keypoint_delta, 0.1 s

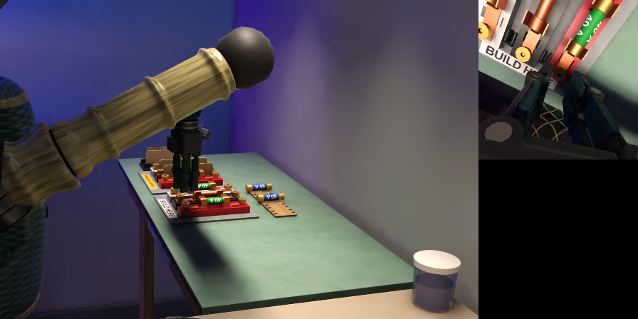R -125 525 1696, 0 100 0, 53 0 -84, 26. Base. Camera 621, 1 26 97, 100 -3 0

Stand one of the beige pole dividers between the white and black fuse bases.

R500500500 B505500520
